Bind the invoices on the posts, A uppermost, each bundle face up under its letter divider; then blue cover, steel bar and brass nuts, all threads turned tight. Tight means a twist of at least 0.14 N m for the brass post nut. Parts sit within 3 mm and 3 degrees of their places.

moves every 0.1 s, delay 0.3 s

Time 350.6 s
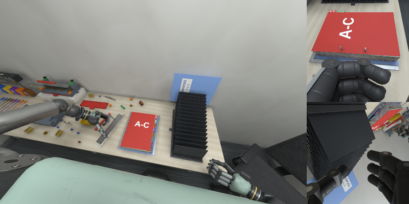C551 R582662273437532570424458451031t500475645i523524646m500523646r477523647e644564209 L426666337577563502490514402055t500594633i523522598m500522598r477522598e361574273 E510550

R541496518506490490500
R530491527504492492500
R518487537503495495500
R508484544502497496500
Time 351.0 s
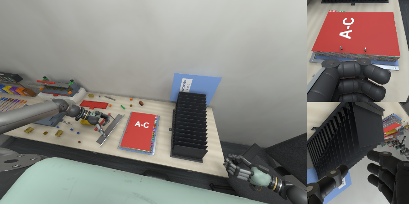C551 R604661279430537562429477434031t500475645i523524646m500523646r477523647e644559211 L426665337577563502490514402055t500594633i523522598m500522598r477522598e361574272 E510550

R502482548501497497500
R501482549501497497500
R501482549502498497500
R501482549502498497500
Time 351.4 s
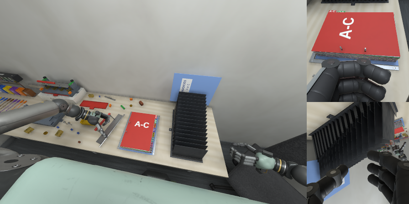C551 R613656294428540557434486426031t500475645i523524646m500523646r477523647e644559212 L426665337577563502490514402055t500594633i523522598m500522598r477522598e361574272 E510550

R502482549501498497500
R502482548501498497500e497529525
R501482549501497497500e495527536
R501482549501497497500e494522544
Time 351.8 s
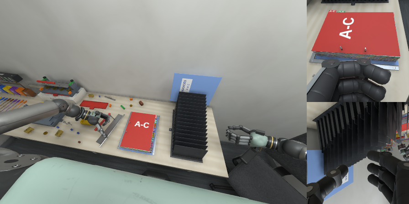C551 R614649316428541555436491423031t500475645i523524646m500523646r477523647e644567215 L426665337577563502490514402055t500594633i523522598m500522598r477522598e361574272 E510550

R500481549501497498500
R501481548501498497500
R501481549501498497500
R500481549501498498500
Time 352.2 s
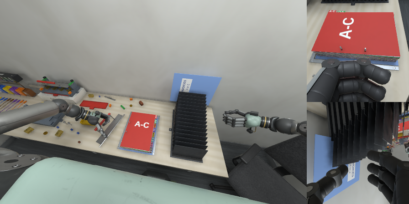C551 R615641338427543553439495421031t500475645i523524646m500523646r477523647e642579229 L426665337577563502490514402055t500594633i523522598m500522598r477522598e361574272 E510550

R498482549501499498500
R497484548
R497486544500500499500
R498488532
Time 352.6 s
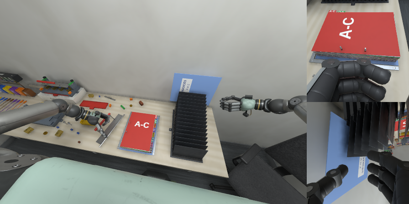C551 R615633360426544551442498418031t500475645i523524646m500523646r477523647e636580254 L426665336577563502490514402055t500594633i523522598m500522598r477522598e361573272 E510550

R499491520501500499500
R500496507
R501498500
R501500497500501500500
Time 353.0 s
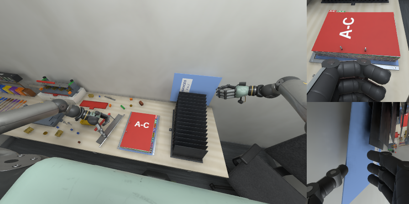C551 R614627378426545550443498418031t500475645i523524646m500523646r477523647e624572278 L426665336577563501490514402055t500594633i523522598m500522598r477522598e361573271 E510550

R500500498
hold
hold
hold
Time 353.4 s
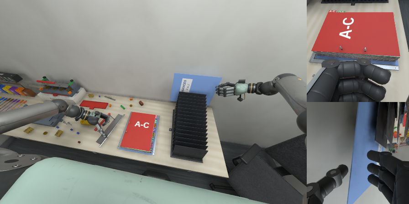C551 R614626381426545551443499418031t500475645i523524646m500523646r477523647e621571282 L425665336577563502490514402055t500594633i523522598m500522598r477522598e361573272 E510550

hold
R499499497
R498499496
hold
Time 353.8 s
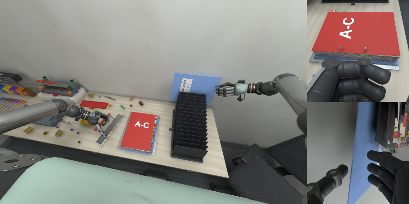C551 R614626381427545551443499418031t500475645i523524646m500523646r477523647e621571281 L426665336577563501490514402055t500594633i523522598m500522598r477522598e361573271 E510550

hold
hold
Rt500483500i500490500m500489500r500489499
Ri500483494m500483494r500483494
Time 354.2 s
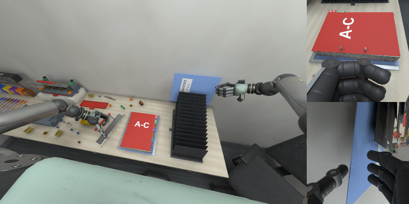C551 R613626381427545551443499418031t500475645i523524646m500523646r477523647e622571281 L426665336577563501490514402055t500594633i523522598m500522598r477522598e361573271 E510550

Ri500483494m500483494r500483494
Ri500484493m500484493r500484493
Ri500485492m500485492r500485492
Ri500485491m500485491r500485491
Ri500487491m500488491r500488491
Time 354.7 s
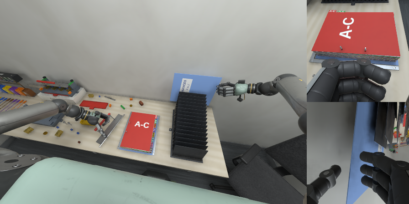C551 R613626381427545551443499418030t500461645i523510642m500509642r477509642e622571281 L426665336577563501490514402055t500594633i523522598m500522598r477522598e361573271 E510550

Ri500491492m500492492r500492492
Ri500495493m500495493r500495493
Ri500497496r500497496
hold
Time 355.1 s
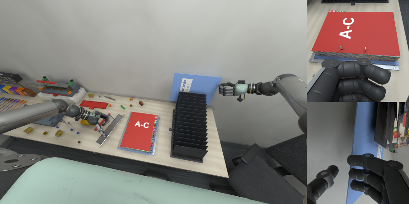C551 R613626381427545551443499418016t500458645i523492633m500492633r477492633e622571281 L426665336577563501490514402055t500594633i523522598m500522598r477522598e361573271 E510550

hold
R497499498
R494499499
R489499499
R485499499
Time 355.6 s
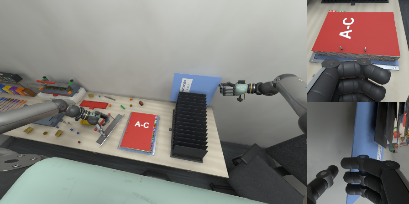C551 R613626381427545551443499418012t500458645i523487626m500487626r477487626e622571281 L426665336577563501490514402055t500594633i523522598m500522598r477522598e361573271 E510550

R485499500
R486499500
R486499500
R488499500
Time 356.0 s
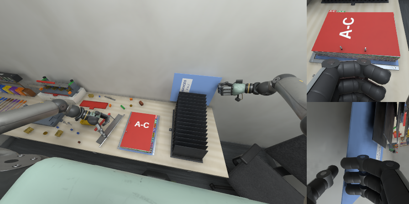C551 R609626381427545551443499418012t500458645i523487626m500487626r477487626e623573278 L426665336577563501490514402055t500594633i523522598m500522598r477522598e361573271 E510550

R491499500
R494499499
hold
hold
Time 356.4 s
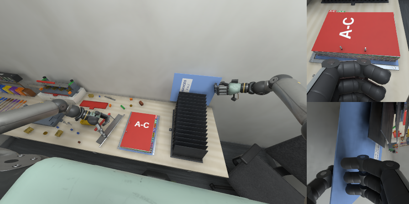C551 R604626382427545551443499418012t500458645i523487626m500487626r477487626e625575276 L426665336577563501490514402055t500594633i523522598m500522598r477522598e361573271 E510550

hold
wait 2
Rt500519500
Rt500521500
Rt500526496
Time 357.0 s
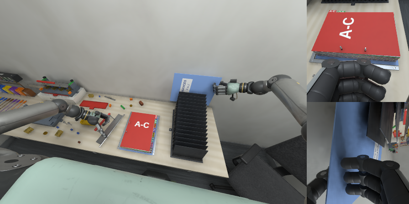C551 R602626382427545551443499418012t500458645i523487626m500487626r477487626e625576275 L426665336577563501490514402055t500594633i523522598m500522598r477522598e361573271 E510550

Rt500526493
Rt500528489
Rt500529487i500498499m500498500r500497498
Rt500530484i500496498m500496499r500495497
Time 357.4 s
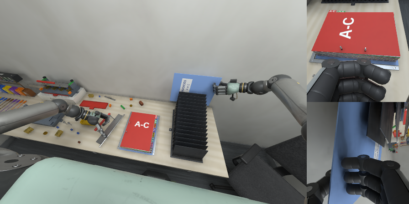C551 R602626382426545551443499418000t500475645i523488627m500488626r477488627e625576275 L426665336577563501490514402055t500594633i523522598m500522598r477522598e361573271 E510550

Rt500530483i500493497m500493499r500492496
Ri500491496m500492498r500490495
Rm500492499
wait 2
R501495500500500498500
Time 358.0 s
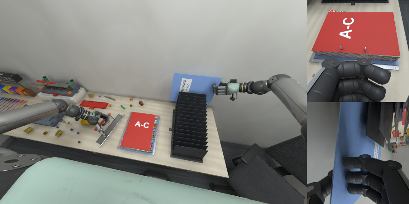C551 R602626382426545550443499418000t500477644i523489627m500489627r477489627e625576276 L426665336577563501490514402055t500594633i523522598m500522598r477522598e361573272 E510550

R501489502499499495500
R501478504499498492500
R502471504498497489500
R502466505497496486500
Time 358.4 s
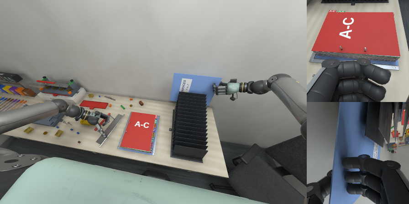C551 R602626382426546549444499417000t500476644i523488627m500488627r477488627e624575277 L426665336577563502490514402055t500594633i523522598m500522598r477522598e361573272 E510550

R501464506496496486500
R501464506496495486500
R500465505496495486500e469458523
R493468505497496488500e475467516
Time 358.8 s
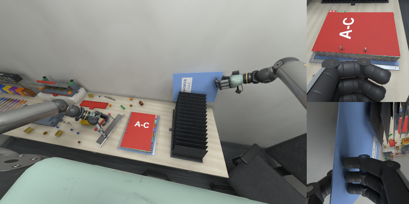C551 R602615384431559543449504414000t500476644i523488627m500488627r477488628e621562283 L426665336577563501490514402055t500594633i523522598m500522598r477522598e361573271 E510550

R483475505498497491500
R468485506499499495500e493489503
R455492507500500498500e502498498
R450495508e501505501
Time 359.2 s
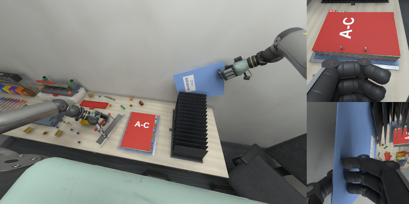C551 R602601386442574533457507410000t500476644i523488627m500488627r477488628e609544292 L426665336577563501490514402055t500594633i523522598m500522598r477522598e361573271 E510550

R448497508e496506504
R446498508
R446496508
R447496508
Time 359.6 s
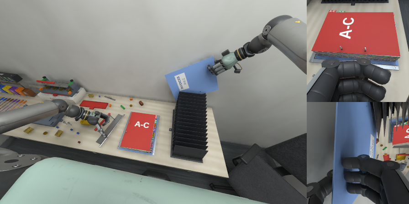C551 R584597391446578532459508409000t500476644i523488627m500488628r477488629e608542292 L426665336577563501490514402055t500594633i523522598m500522598r477522598e361573271 E510550

R447497508
R448497507i500499499m500499498r500498497
R450497505501501502500i500499498m500498497r500498495
R452500497498503502500i500498497m500497495r500497494
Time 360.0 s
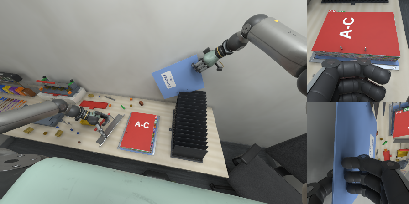C551 R560596395446578532459508409000t500476644i523488627m500488628r477488629e603543296 L426665336577563501490514402055t500594633i523522598m500522598r477522598e361573271 E510550

R454503487494505503500i500495497m500494495r500493492
R457505476490507504500i500492497m500491495r500490491
R460507468486509504500i500492499m500491497r500490492
R461509465485511504500
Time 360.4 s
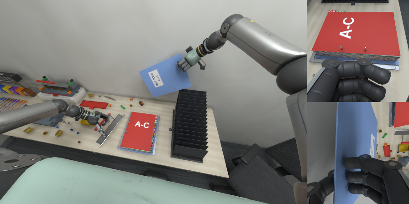C551 R538596397446578532457506410000t500478644i523490626m500490627r477491628e595545300 L426665336577563501490514402055t500594633i523522598m500522598r477522598e361573271 E510550

R461509465485511505500
R463511465485511506500
R467512465486511506500
R477516465490511509500
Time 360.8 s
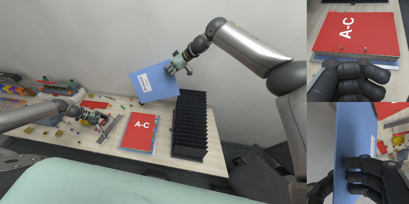C551 R519599385446580524445488418000t500477644i523489627m500489627r477490627e593550302 L426665336577563501490514402055t500594633i523522598m500522598r477522598e361573271 E510550

R488520465493511512500
R499524466496512514500e534541479
R504526466498512515500e537545470
R506527465499512515500e533553464
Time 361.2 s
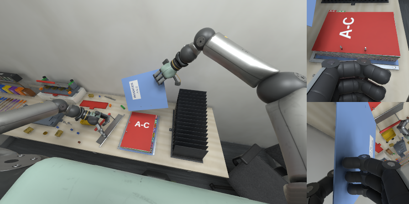C551 R504606371442579518434467432000t500477644i523488627m500489627r477489626e595560302 L426666336577563501490514402055t500594633i523522598m500522598r477522598e362573271 E510550

R505527466499512515500
R504527467499512516500
R504527467500513516500
R504528466500513516500
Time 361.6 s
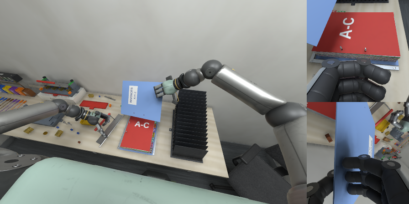C551 R504617356431567527431451447000t500477644i523488627m500489627r477489626e610580289 L426665336577563501490514402055t500594633i523522598m500522598r477522598e361573271 E510550

R504527466499512516500
R505527466499512515500
R504527467500513515500
R503526468500513515500
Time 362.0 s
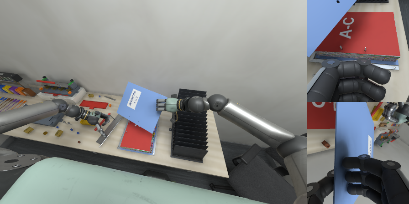C551 R505630343424551541435435461000t500477644i523488627m500489627r477489626e621598268 L426665336577563501490514402055t500594633i523522598m500522598r477522598e361573271 E510550

R501525470499514514500
R497522473498515512500
R493518477498516510500
R490515481497518509500e476527471
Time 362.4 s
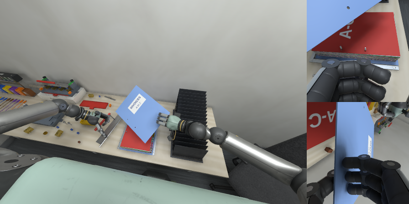C551 R507642329424535555444421473000t500477644i523488627m500489627r477489626e624610245 L426665336577563502490514402055t500594633i523522598m500522598r477522598e361573272 E510550

R488513482496518508500
R488513483496518507500
R488513483496518507500
R488513483496518507500
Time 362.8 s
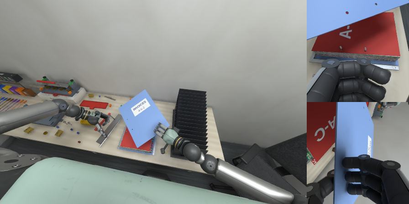C551 R504651320435527571452413490000t500477644i523488627m500489627r477489626e617622230 L426665337577563502490514402055t500594633i523522598m500522598r477522598e361574272 E510550

R487513482496518507500
R487512483496518506500
R488513483496518506500
R488514484497517506500
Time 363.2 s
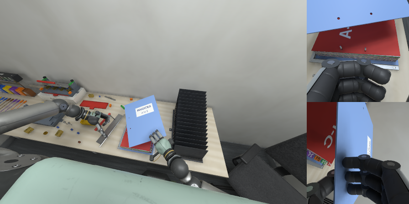C551 R499657313453528584461408508000t500476644i523488627m500489627r477489626e600634216 L426666337577563501490514402055t500594633i523522598m500522598r477522598e361574272 E510550

R489514485497516506500
R492514489497512505500
R495514493499508503500
R498512496500504501500
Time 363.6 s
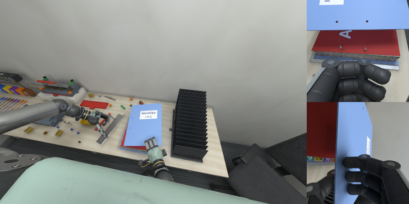C551 R494664306474530592474406523000t500476644i523489629m500489628r477489626e578640204 L426666337577563502490514402055t500594633i523522598m500522598r477522598e362574272 E510550

R500508498
R501503499
R501500499
hold
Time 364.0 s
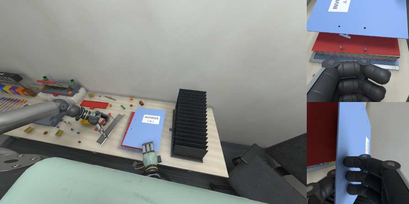C551 R492671303485533593482406530000t500477644i523489630m500489628r477489626e567641199 L426666337577563502490514402055t500594633i523522598m500522598r477522598e362574273 E510550

hold
hold
hold
hold
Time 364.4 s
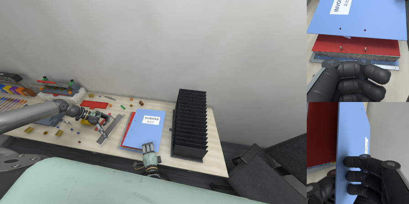C551 R491672303485533593482406530000t500476644i523489630m500489628r477489626e567641199 L426666337577563501490514402055t500594633i523522598m500522598r477522598e362574272 E510550

R502499500
Re502501504
hold
hold
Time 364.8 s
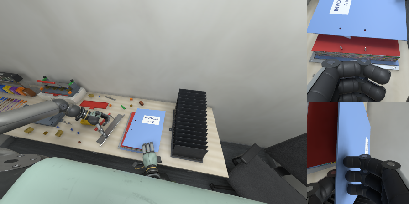C551 R492672303485533593482406530000t500476644i523489630m500489628r477489626e567641199 L426666337577563501490514402055t500594633i523522598m500522598r477522598e362574272 E510550

R498501500
R494503500501499500500
R489504501
R486506502501498500500
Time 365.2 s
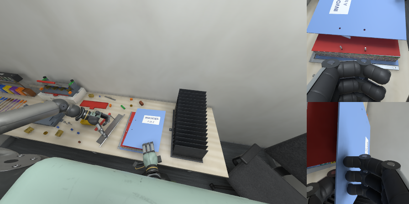C551 R492672303485533593482406530000t500477644i523489630m500489628r477489626e568641200 L426666337577563501490514402055t500594633i523522598m500522598r477522598e362574272 E510550

R484506502501497501500
R485507501
R488505501501498500500
R492503500
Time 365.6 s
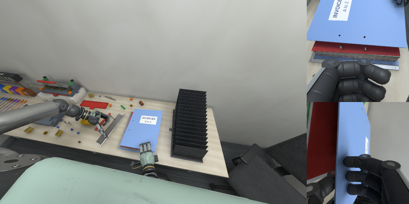C551 R486675304483533593481406529000t500477644i523489630m500489628r477489626e564642201 L426666337577563502490514402055t500594633i523522598m500522598r477522598e362574272 E510550

R497501500
hold
hold
hold
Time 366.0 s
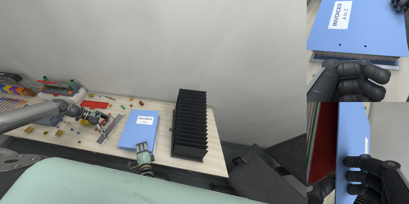C551 R481677305481532593480406529000t500477644i523489630m500489628r477489626e561642203 L426666337577563501490514402055t500594633i523522598m500522598r477522598e362574272 E510550

hold
hold
R501501499
R501502499
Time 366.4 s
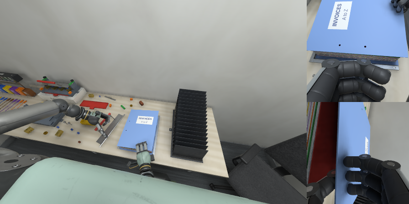C551 R481677305480532593480406529000t500477644i523489630m500489628r477489626e560642203 L426666337577563501490514402055t500594633i523522598m500522598r477522598e362574272 E510550

R501504499
R501506498501499501500
R501507498
R501507499
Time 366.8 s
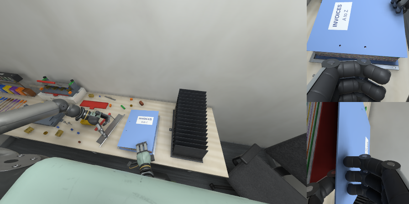C551 R481678305481532593480406529000t500477644i523489630m500489628r477489626e560643204 L426666337577563501490514402055t500594633i523522598m500522598r477522598e362574272 E510550

R500506499
R500503499
R501501499
hold
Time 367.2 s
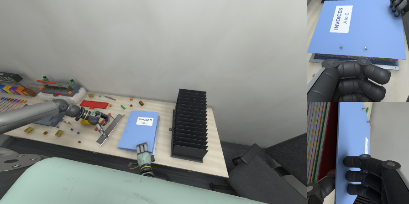C551 R481681305480532592480406528000t500477644i523489630m500489628r477489626e561643204 L426666337577563501490514402055t500594633i523522598m500522598r477522598e362574272 E510550

hold
hold
R501499499500500500500t500517493i500498498m500499499r500499500
Rt500499500i500499500m500499500r500499500
Ri500501500m500501500r500501500
